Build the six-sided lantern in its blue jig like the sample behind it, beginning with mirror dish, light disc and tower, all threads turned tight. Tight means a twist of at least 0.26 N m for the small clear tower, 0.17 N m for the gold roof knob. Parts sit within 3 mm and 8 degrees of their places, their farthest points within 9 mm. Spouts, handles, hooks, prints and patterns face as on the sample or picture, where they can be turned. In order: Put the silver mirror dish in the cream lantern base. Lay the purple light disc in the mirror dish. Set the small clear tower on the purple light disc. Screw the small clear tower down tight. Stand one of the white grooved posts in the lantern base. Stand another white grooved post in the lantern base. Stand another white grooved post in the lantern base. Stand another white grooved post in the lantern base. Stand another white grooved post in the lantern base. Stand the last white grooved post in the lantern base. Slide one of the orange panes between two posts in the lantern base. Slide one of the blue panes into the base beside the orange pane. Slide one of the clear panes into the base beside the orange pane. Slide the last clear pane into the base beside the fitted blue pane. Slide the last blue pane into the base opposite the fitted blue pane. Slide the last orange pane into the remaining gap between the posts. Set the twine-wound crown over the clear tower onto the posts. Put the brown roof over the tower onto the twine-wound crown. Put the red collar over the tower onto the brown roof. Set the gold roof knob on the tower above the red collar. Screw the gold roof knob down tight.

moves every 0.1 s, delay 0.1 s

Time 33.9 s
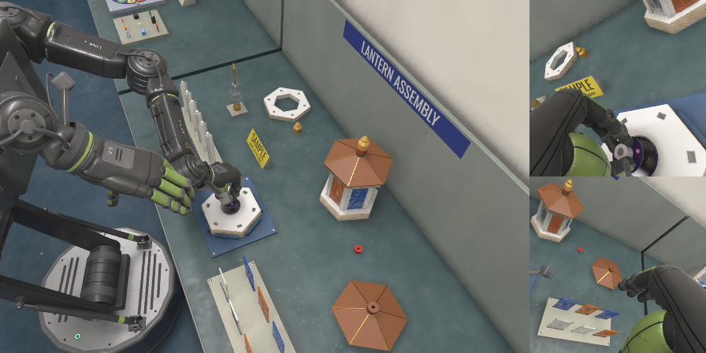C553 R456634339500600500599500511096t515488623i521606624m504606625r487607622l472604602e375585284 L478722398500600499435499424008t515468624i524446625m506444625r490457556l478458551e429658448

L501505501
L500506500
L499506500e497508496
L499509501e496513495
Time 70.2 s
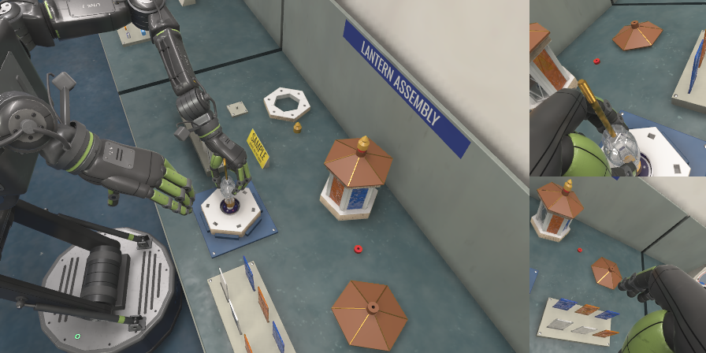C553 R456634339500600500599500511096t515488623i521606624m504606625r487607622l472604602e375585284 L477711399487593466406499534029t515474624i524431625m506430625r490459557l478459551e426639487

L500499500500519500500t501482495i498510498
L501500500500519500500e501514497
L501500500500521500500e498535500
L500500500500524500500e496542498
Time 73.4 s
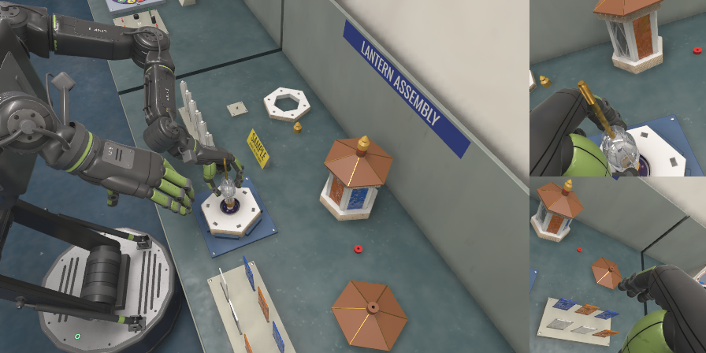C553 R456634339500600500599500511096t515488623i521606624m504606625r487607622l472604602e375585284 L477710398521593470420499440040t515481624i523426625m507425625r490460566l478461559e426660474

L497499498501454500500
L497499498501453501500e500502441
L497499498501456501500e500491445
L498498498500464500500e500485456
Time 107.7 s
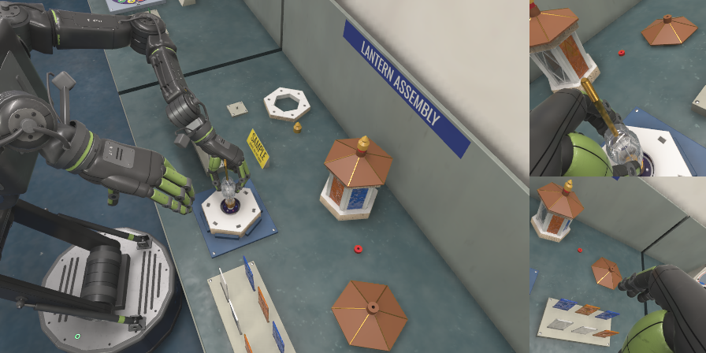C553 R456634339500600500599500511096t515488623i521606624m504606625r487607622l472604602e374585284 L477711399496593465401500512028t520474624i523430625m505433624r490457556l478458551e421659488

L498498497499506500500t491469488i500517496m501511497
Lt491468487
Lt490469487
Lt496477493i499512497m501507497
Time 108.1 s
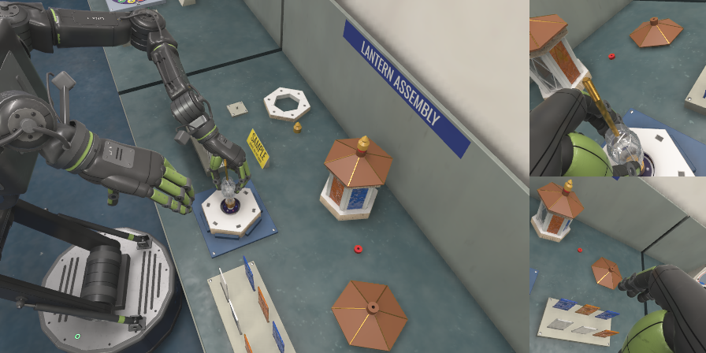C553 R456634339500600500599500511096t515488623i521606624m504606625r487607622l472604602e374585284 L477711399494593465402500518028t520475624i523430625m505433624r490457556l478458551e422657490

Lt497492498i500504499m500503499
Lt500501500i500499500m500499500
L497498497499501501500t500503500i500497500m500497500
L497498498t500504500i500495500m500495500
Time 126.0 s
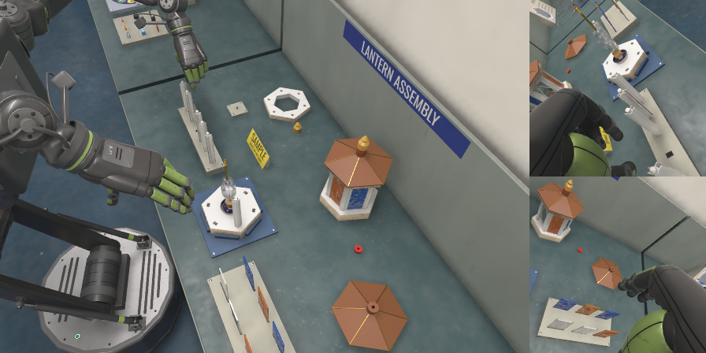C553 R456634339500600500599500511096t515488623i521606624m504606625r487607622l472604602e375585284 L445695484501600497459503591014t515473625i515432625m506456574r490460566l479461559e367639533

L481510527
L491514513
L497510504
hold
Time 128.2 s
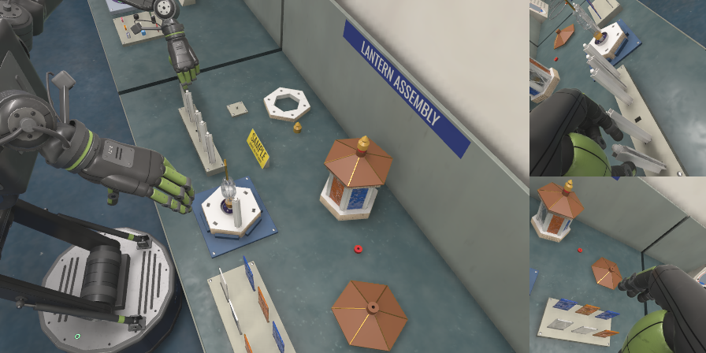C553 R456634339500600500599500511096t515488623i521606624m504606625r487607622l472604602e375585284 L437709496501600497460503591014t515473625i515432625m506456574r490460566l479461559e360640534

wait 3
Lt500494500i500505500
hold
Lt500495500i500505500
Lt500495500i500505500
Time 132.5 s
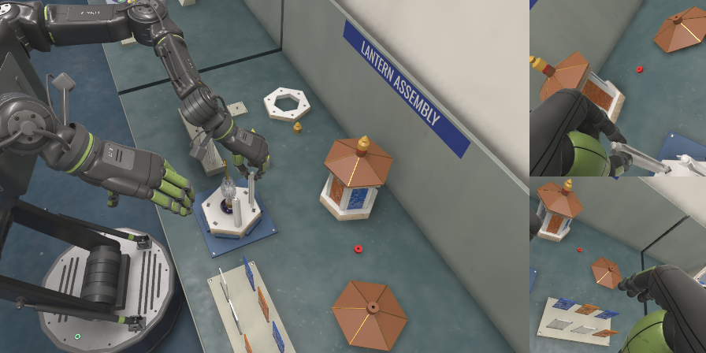C553 R456634338500600500599500511096t515488623i521606624m504606625r487607622l472604602e374585284 L493696395502600499401502516000t515462624i516443625m507455563r490458556l478458551e432638468

hold
hold
L499499500
hold
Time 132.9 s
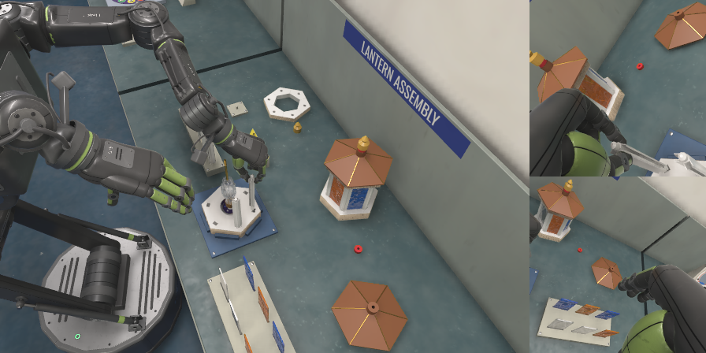C553 R456634339500600500599500511096t515488623i521606624m504606625r487607622l472604602e374585284 L493698395502600499401503515000t515462624i516443625m507455563r490458556l478458551e432639468

hold
L499499502
L499499503
hold
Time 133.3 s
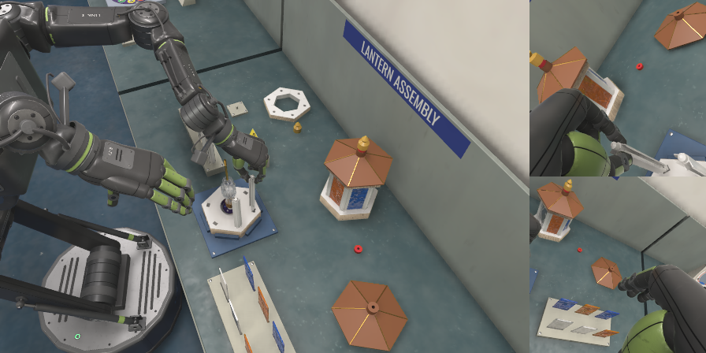C553 R456634339500600500599500511096t515488623i521606624m504606625r487607622l472604602e374585284 L493699395502600499401503515000t515462624i516443625m507455563r490458556l478458551e432640468

L498499501
hold
L499499501500499500500
L498502501500497499500e501499496
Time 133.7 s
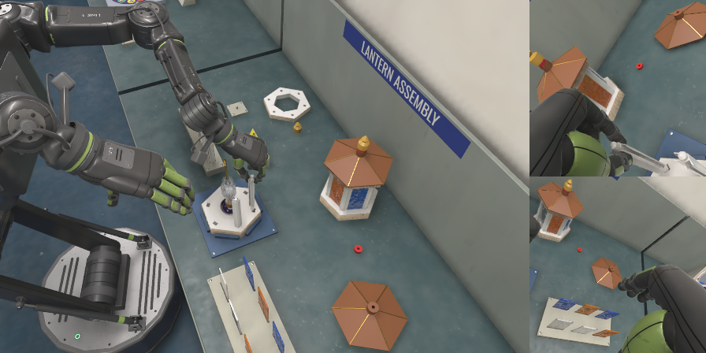C553 R456634339500600500599500511096t515488623i521606624m504606625r487607622l472604602e374585284 L493699396502600499401502515000t515462624i516443625m507455563r490458556l478458551e432640469

L498504501499495498500e501500496
L498504501499495498500t503483493r500499500
L498505501
L499504501
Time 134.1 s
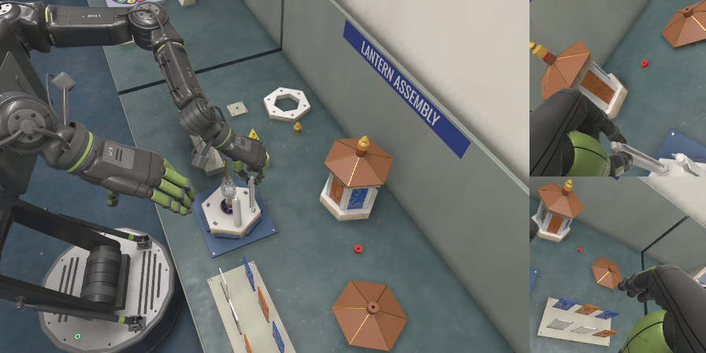C553 R456634339500600500599500511096t515488623i521606624m504606625r487607622l472604602e374585284 L493701396504600498400504509000t515462624i516443625m507455563r490457556l478458551e432640468

L499503501
hold
L498503501
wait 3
L499500502
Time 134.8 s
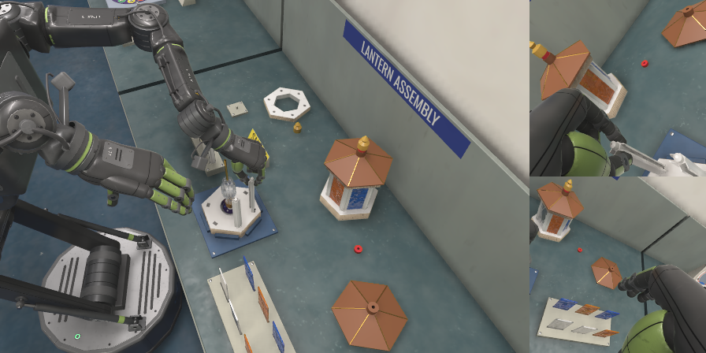C553 R456634339500600500599500511096t515488623i521606624m504606625r487607622l472604602e375585284 L493701395505600498400505509000t515462624i516443625m507455563r490457556l478458551e432641467

L499498502
L499495501
L499493501
hold
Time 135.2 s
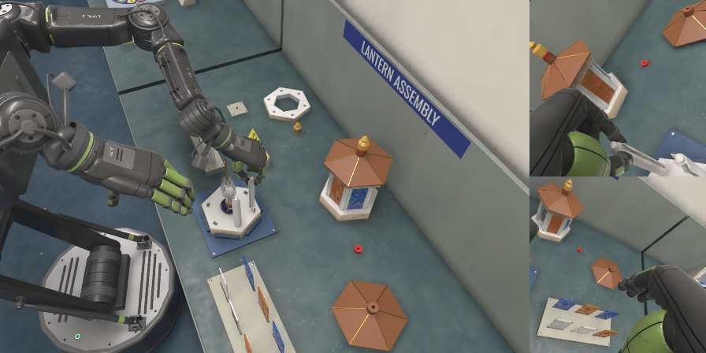C553 R456634339500600500599500511096t515488623i521606624m504606625r487607622l472604602e375585284 L493700395504600498400504509000t515462624i516443625m507455563r490457556l478458551e432640468

hold
hold
hold
L499501501500501499500
L498504501500502498500
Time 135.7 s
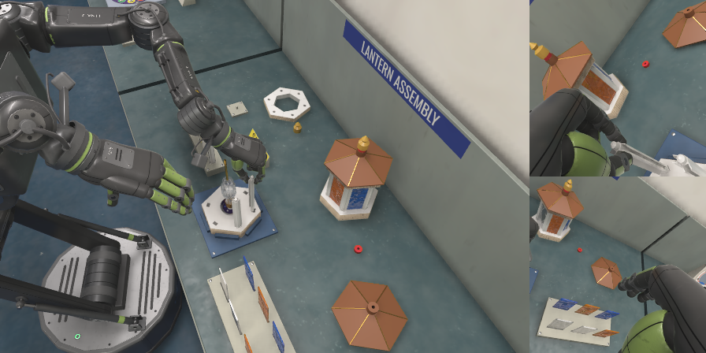C553 R456634339500600500599500511096t515488623i521606624m504606625r487607622l472604602e374585284 L493700396505600498400505509000t515462624i516443625m507455563r490457556l478458551e432640468

L498506502
L499505502
L499502501
hold
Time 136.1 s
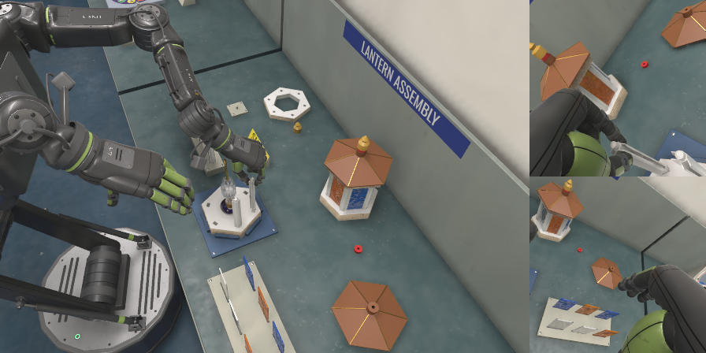C553 R456634339500600500599500511096t515488623i521606624m504606625r487607622l472604602e374585284 L493702396506600498401506510000t515462624i516443625m507455563r490457556l478458551e432641469

hold
hold
L498502501t503479492i504522491
L498503501t505467484i507533482r500500501l500500501
L498506501t506462479i508537477
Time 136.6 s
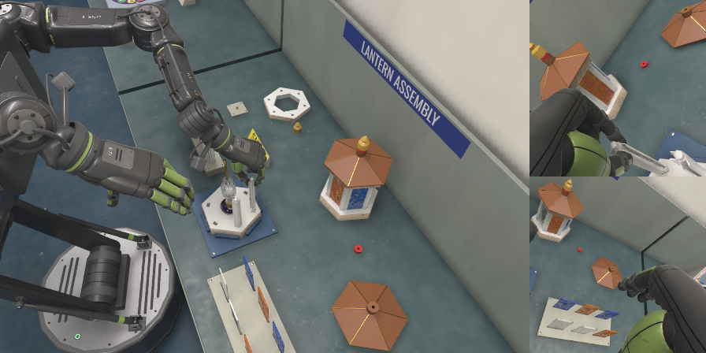C553 R456634339500600500599500511096t515488623i521606624m504606625r487607622l472604602e375585284 L493702396506600498401506510000t515462624i516443625m507455563r490457556l478458551e432641468

L498510501t506461478i508538476r499500500
L497512501
L498514501r500500499l501500499
L499514501
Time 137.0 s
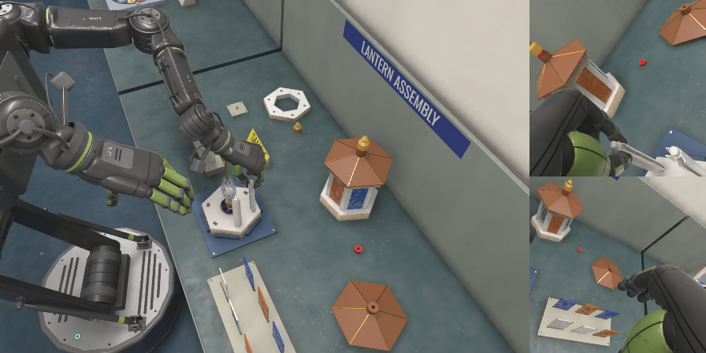C553 R455634339500600500599500511096t515488623i521606624m504606625r487607622l472604602e375585284 L492705396506600498401507510000t515461624i516443625m507455563r489457556l478458552e431643468

L498513501
hold
L497510502
hold
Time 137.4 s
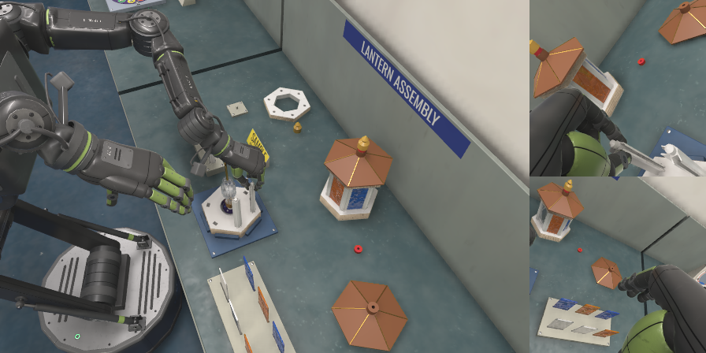C553 R455634339501600500599499511096t515488623i521606624m504606625r487607622l472604602e375585284 L492707396507600498401507510000t515460623i516443625m507455563r490457556l478458551e431645468

hold
L498505502t503480492i504521491
L498501502t501500500i500501500e501496499
L498500501t500502500i500498500
L498499501t500503500i500496500
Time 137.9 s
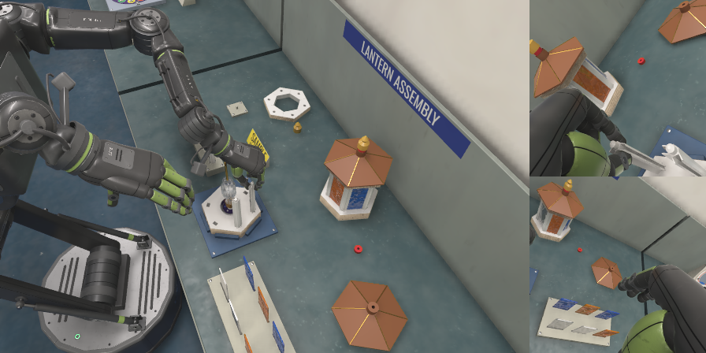C553 R456634339500600500599500511096t515488623i521606624m504606625r487607622l472604602e375585284 L492707396506600498401507510000t515462624i516441626m507455563r490457556l478458551e431644468

L498492501t500510500i500491500m500500502r500501502l500501501
L498483502t501512500i500490499m500502506r500503503l501502505
L498477506500502500500t500508501i499495500m500501504r500502506l500501504
L497477512500505500500i499500500m500501507r500501504l501502504
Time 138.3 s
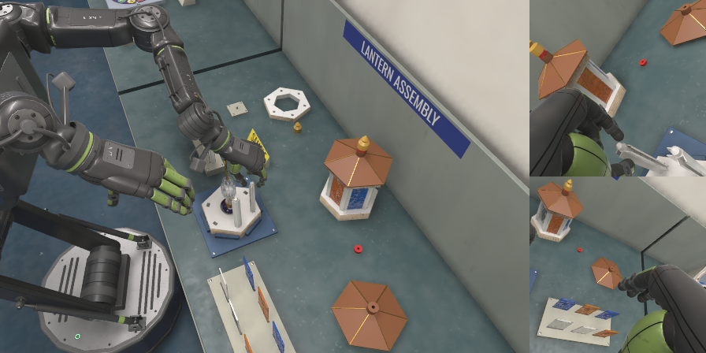C553 R456634339500600500599500511096t515488623i521606624m504606625r487607622l472604602e374585284 L492702396506600498401506511014t515472624i516432625m507456567r490459559l479460554e432642469

L495484528500509500500m500500506l500501504
L492491543500513500500m500500502r500500502l500501504e486491546
L489495550500515500500m499500502r500500502l500500502e481492550
L486497551500515500500r500500502l500500502e476494550
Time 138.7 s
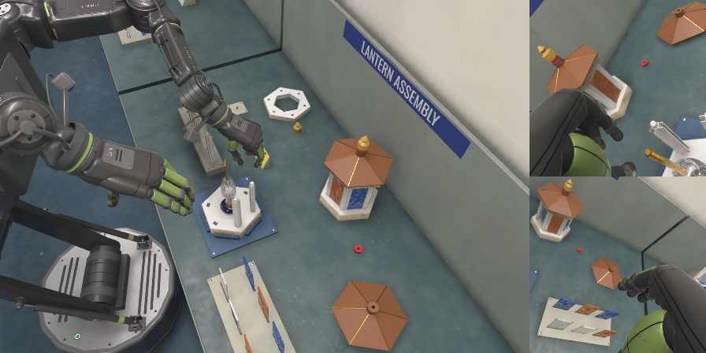C553 R456634339500600500599500511096t515488623i521606624m504606625r487607622l472604602e374585284 L490697410506600498404506526014t515474625i515433625m507456572r490460563l478461558e428637482

L481499549500514501500r500500502e472496548
L477498546500514501500m500500501r500500502e469496545
L473499544500515500500r500500502e467496541
L470499543500514500500e464495539
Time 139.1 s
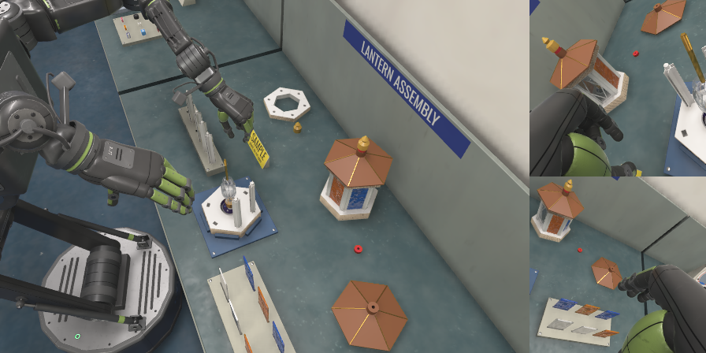C553 R456634339500600500599500511096t515488623i521606624m504606625r487607622l472604602e374585284 L482696431505600497412506546014t515474625i515433625m506457574r490460565l478461560e416635504

L469499542500514501500
L468499541500514501500
L468498541500515500500
L468498541500515500500
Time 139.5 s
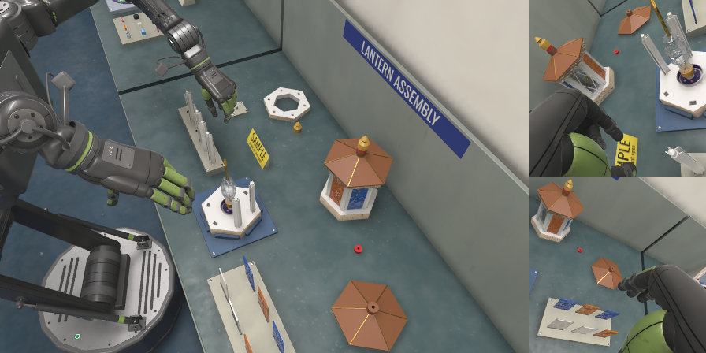C553 R456634339500600500599500511096t515488623i521606624m504606625r487607622l472604602e375585284 L469696450505600495424506564014t515474625i515433625m506457574r490460566l478461560e399633520

L468498540501514501500
L468499540501514501500
L468499540500515501500
L468500540500515501500
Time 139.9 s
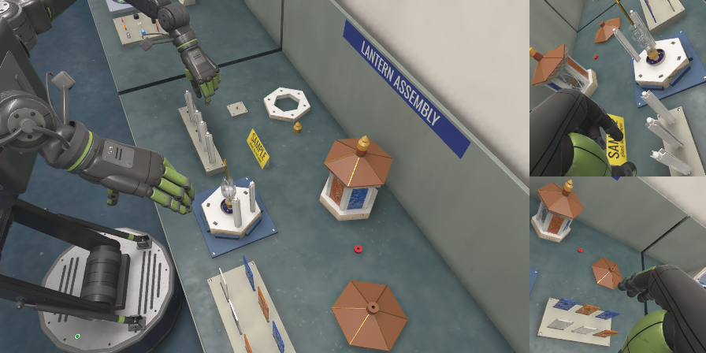C553 R456634339500600500599500511096t515488623i521606624m504606625r487607622l472604602e375585284 L455695468504600495439506579014t515474625i515433625m506457574r490460566l478461560e381635530

L469502540501515500500
L472505536501515500500
L481510523500511501500
L491514510500506501500
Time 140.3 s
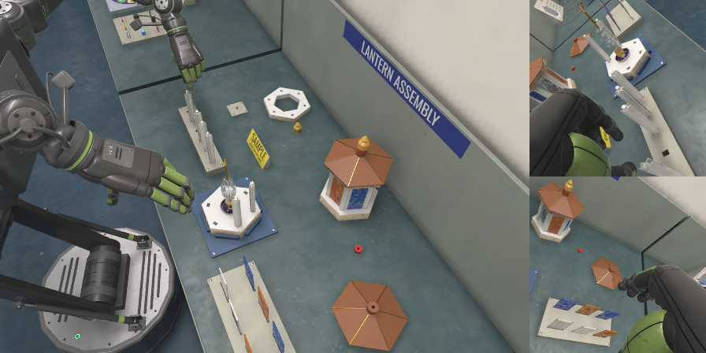C553 R455634339500600500599500511096t515488623i521606624m504606625r487607622l472604602e375585284 L443697484503600495457506590014t515474625i515433625m506457574r490460566l478461560e366636534

L497510503
hold
hold
hold
hold
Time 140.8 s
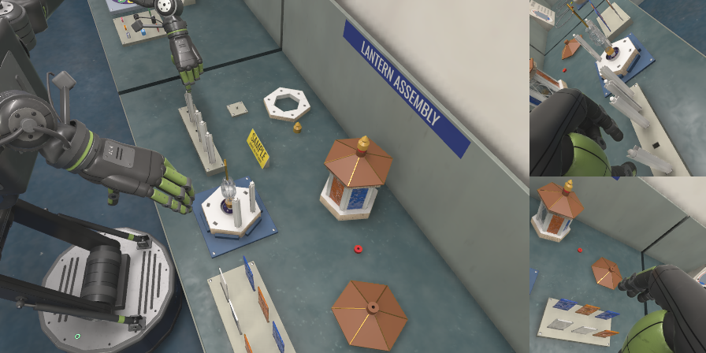C553 R456634339500600500599500511096t515488623i521606624m504606625r487607622l472604602e375585284 L442701486502600495460506591014t515474625i515433625m506457574r490460566l478461560e365637534

hold
L500499498
hold
hold
hold
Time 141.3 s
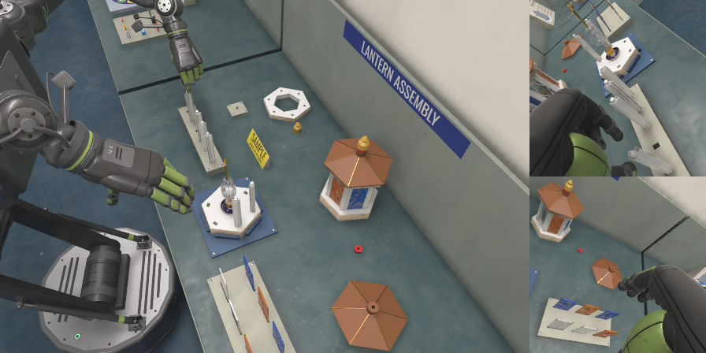C553 R456634339500600500599500511096t515488623i521606624m504606625r487607622l472604602e375585284 L442701485502600495460506591014t515474625i515433625m506457574r490460566l478461560e365637534

L499504499
L498510499
L499513499
L499513500
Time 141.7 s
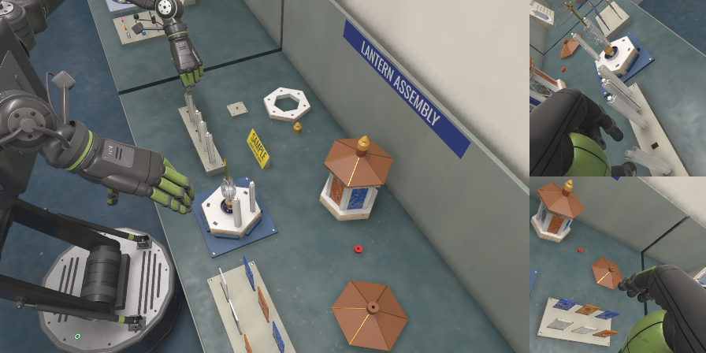C553 R456634339500600500599500511096t515488623i521606624m504606625r487607622l472604602e375585284 L442703485502600495460506591014t515474625i515433625m506457574r490460566l478461560e366637534

L499512500
L499510500
L499506499
hold
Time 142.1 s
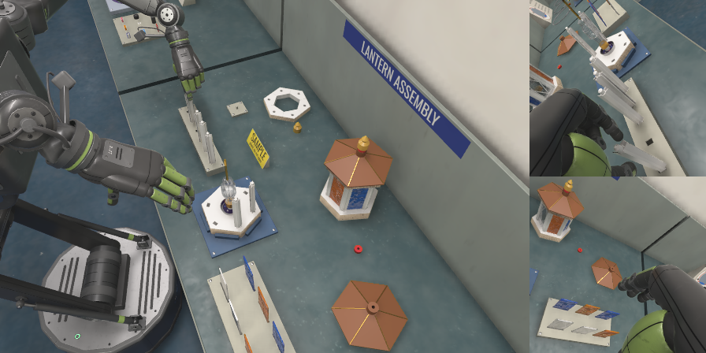C553 R456634339500600500599500511096t515488623i521606624m504606625r487607622l472604602e375585284 L442709485502600495460506591014t515474625i515433625m506457574r490460566l478461560e367639533

hold
hold
Lt500494500i500505500
hold
Lt500494500i500505500
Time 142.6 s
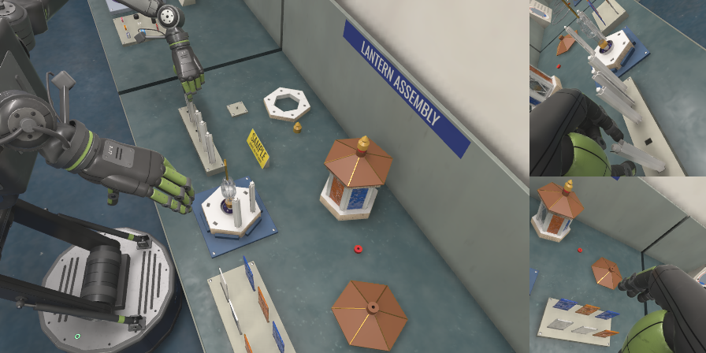C553 R456634339500600500599500511096t515488623i521606624m504606625r487607622l472604602e375585284 L442709485502600495460506591010t515471625i515435626m506457574r490460566l478461560e367639533

Lt501494500i501505500
Lt501495500i501505500
Lt500495500i501505500
Lt500495500i501505500
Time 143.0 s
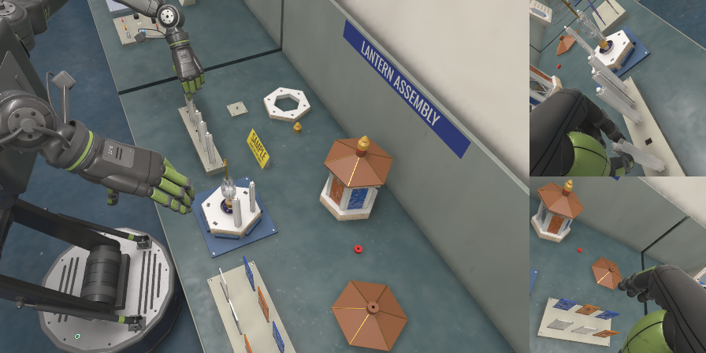C553 R456634339500600500599500511096t515488623i521606624m504606625r487607622l472604602e375585284 L442709485502600495460506591001t515465625i516441626m506457574r490460566l478461560e367639533

Lt500495498i500505498
Lt501488495i501511495m500500498r500500497l501500498
Lt502482492i503517492m500500497
L499494500t502482493i503517493m500500497r500500497l501500497
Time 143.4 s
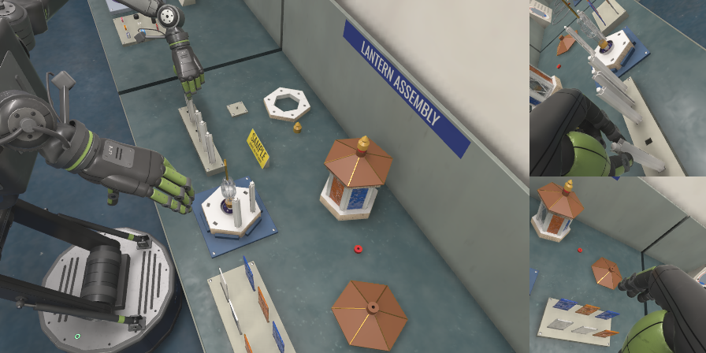C553 R456634339500600500599500511096t515488623i521606624m504606625r487607622l472604602e375585284 L442709485502600495460506591000t515463624i516443625m506457573r490460565l479461559e367639533

L499486500m500500497r500500497l501500497
L499479496500498499500m500500497r500500497
L497476491500496499500m500500497r500500497l500500498
L495478480500492500500m500500497r500500497l500500498e494492502
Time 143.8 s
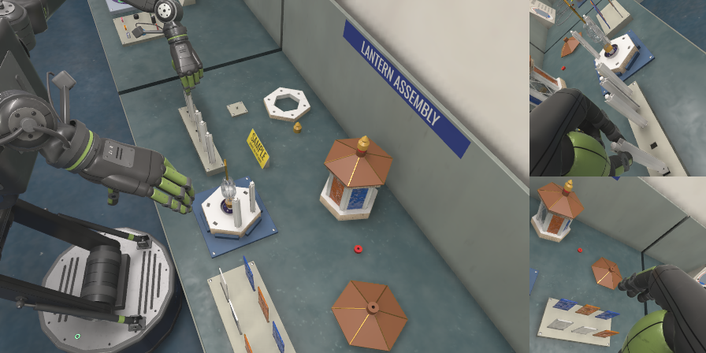C553 R456634339500600500599500511096t515488623i521606624m504606625r487607622l472604602e375585284 L442703484503600495458506590000t515462624i516443625m506456569r490460561l479461555e365638534

L493484464500488501500
L494488453500486500500m500500497r500499497l500499498
L497490448500485500500
L503491448500485500500m500500497l500499498
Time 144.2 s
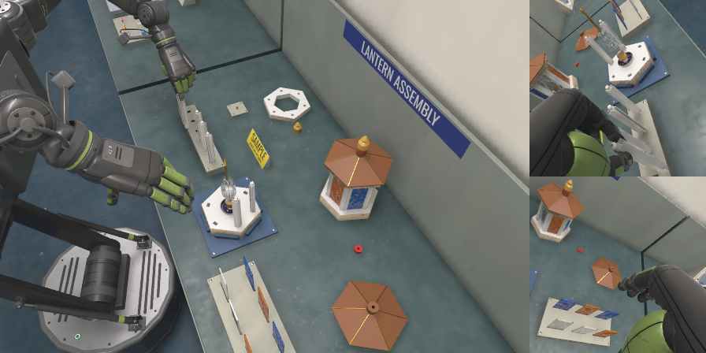C553 R455634339500600500599500511096t515488623i521606624m504606625r487607622l472604602e375585284 L439697468503600496442505582000t515462624i516443625m506456566r491459558l479460553e365635534

L509491448499484500500e542496491
L514491450499484500500m500499498r499499499l500499499
L517491451500485500500
L519491451500485500500
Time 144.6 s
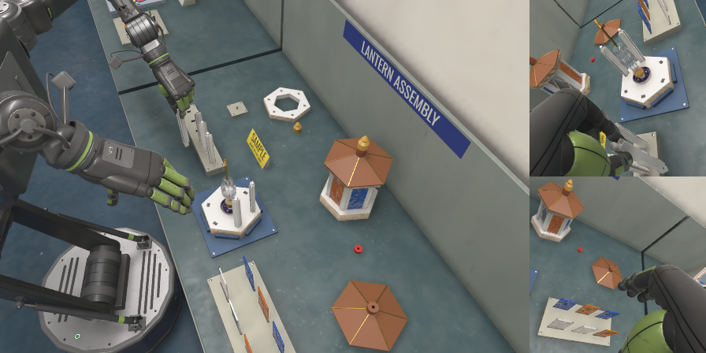C553 R456634339500600500599500511096t515488623i521606624m504606625r487607622l472604602e375585284 L443693446503600496426505567000t515462624i516443625m506455563r490459556l478459551e382634530

L519491452499484500500r500498499l500499500
L519491452499484499500
L519490453500485499500e551501455
L518492453500485500500e547499450
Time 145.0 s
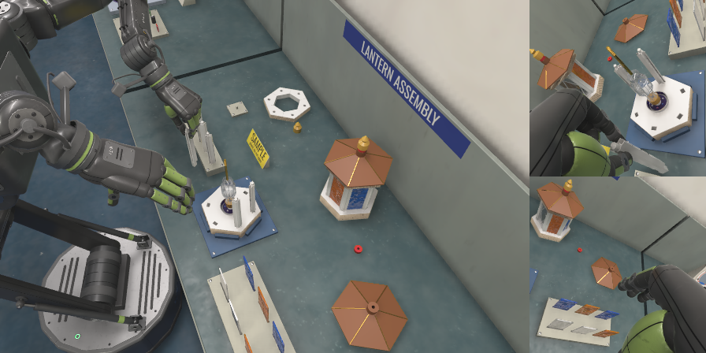C553 R456634339500600500599500511096t515488623i521606624m504606625r487607622l472604602e375585284 L452690424504600497413505548000t515462624i516443625m506455563r490457556l478458551e406636515

L519495453499484500500e542499445
L517503457499484499500
L513513465500483499500
L508521478500486500500
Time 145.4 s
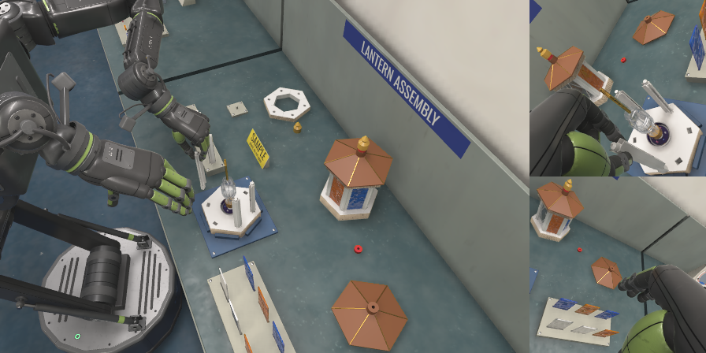C553 R456634339500600500599500511096t515488623i521606624m504606625r487607622l472604602e375585284 L460690404504600498404505526000t515462624i516443625m506455563r490457555l478458551e424636492

L503522491500492500500
L500516499
L498507501499499499500
hold
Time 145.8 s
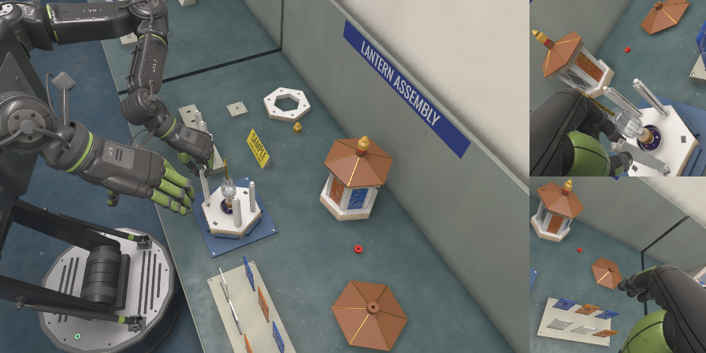C553 R456634339500600500599500511096t515488623i521606624m504606625r487607622l472604602e374585284 L462698400504600498401505515000t515462624i516443625m506455563r490457555l478458551e428643482

hold
hold
hold
hold
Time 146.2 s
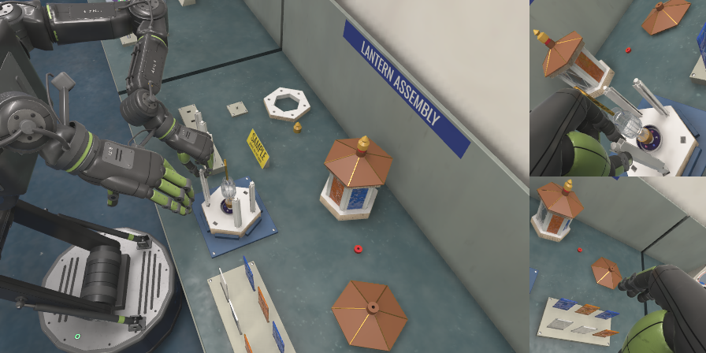C553 R456634339500600500599500511096t515488623i521606624m504606625r487607622l472604602e374585284 L461699400505600498401505515000t515462624i516443625m506455563r490457555l478458551e428643482

L499499503
hold
hold
hold
